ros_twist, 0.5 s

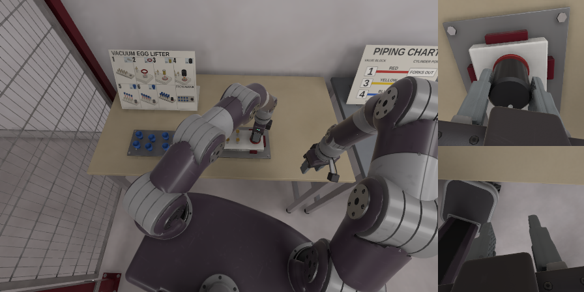R 420 -190 173, 0 0 -100, 53 -85 0, 44. L 560 42 79, 0 0 -100, -100 -3 0, 48. Base. Camera 6 21 893, 46 18 -87, 36 -93 0

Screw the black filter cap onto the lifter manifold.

right_twist: {linear: {x: 0.000, y: 0.000, z: 0.000}, angular: {x: 0.00, y: 0.00, z: 0.00}}
right_gripper: {position: 0.044}
left_twist: {linear: {x: -0.001, y: 0.000, z: -0.001}, angular: {x: -0.02, y: 0.02, z: -2.04}}
left_gripper: {position: 0.043}
cmd_vel: {linear: {x: 0.000, y: 0.000}, angular: {z: 0.000}}
